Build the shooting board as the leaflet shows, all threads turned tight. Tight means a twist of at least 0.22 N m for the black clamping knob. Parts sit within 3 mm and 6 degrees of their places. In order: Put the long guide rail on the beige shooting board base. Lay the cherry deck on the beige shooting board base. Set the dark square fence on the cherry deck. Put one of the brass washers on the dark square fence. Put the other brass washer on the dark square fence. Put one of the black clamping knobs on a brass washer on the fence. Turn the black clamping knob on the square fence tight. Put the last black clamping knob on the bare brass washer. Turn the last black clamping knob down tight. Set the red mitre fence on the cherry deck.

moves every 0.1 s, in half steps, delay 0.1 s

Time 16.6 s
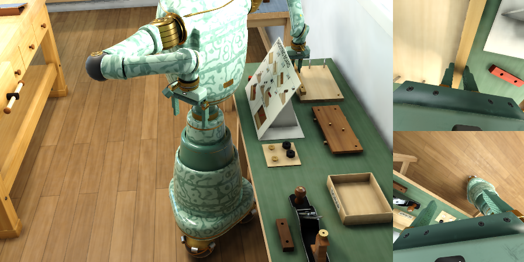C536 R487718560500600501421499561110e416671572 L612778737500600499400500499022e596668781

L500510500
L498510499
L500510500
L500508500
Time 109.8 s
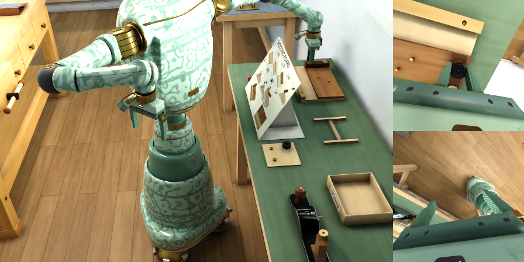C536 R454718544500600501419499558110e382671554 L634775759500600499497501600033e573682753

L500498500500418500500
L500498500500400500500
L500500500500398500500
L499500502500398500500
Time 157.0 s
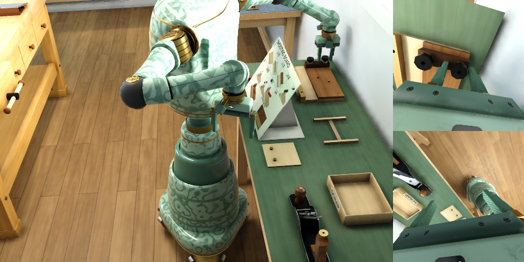C536 R521718539500600501405499532110e449670528 L653775759500600499599500514049e588688762

hold
hold
L500500500500500500460
L500500500500500500460
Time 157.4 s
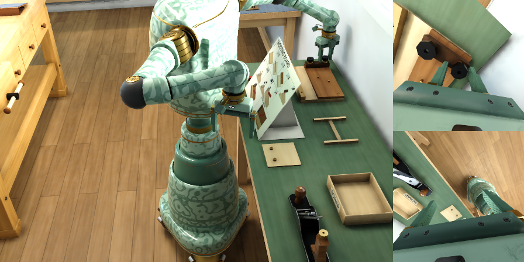C536 R521718539500600501405499532110e449670528 L653775759500600499592500539044e588688761

L500500500500500500467
hold
L500500500500508500500
L500500500500544500500
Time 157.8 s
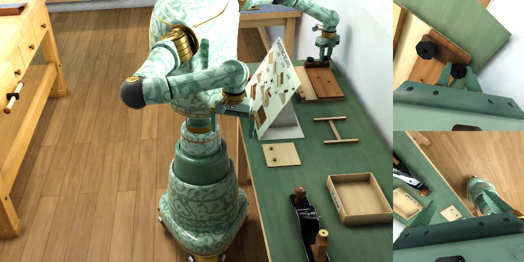C536 R521718539500600501405499532110e449670528 L653775759500600499593500537033e588688761

L500500500499584498500
L500500500499600498500
L500498500500602500500e500494500
L500498500500604500500
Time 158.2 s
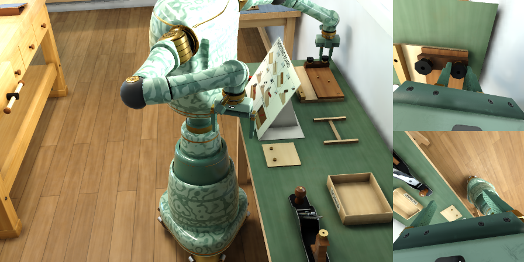C536 R521718539500600501405499532110e449670528 L653775759500600500598500479033e587688762

L500498500499604498500
L500498500499604498500
L500498500500604500500
L500498500500604500500
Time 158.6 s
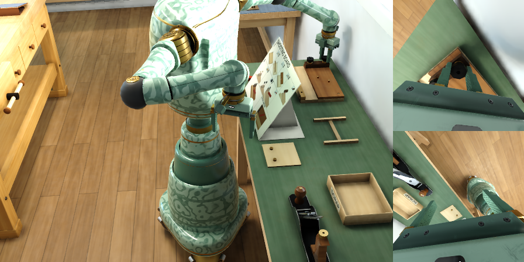C536 R521718539500600501405499532110e449671528 L653775759500600500553500415033e587688762

L500498500498602501500
L500498500498604501500
L500498500498604501500
L500498500498604501500
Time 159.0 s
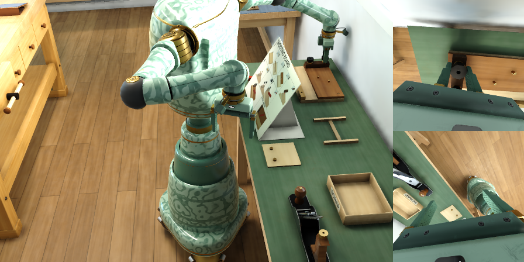C536 R521718539500600501405499532110e449671528 L653775759500600500468500405033e587689762

L500498500498604501500
L499498498498604501500e500496500
L499498498498604501500
L499498498498604501500
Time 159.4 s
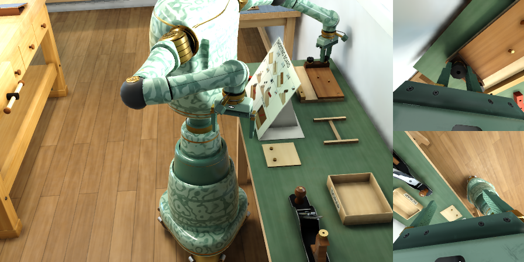C536 R521718539500600501405499532110e449671528 L653775759500600500410500456033e587689762

L499498498498604501500
L499498498498604501500
L499498498498596501500
L499498498498560501500
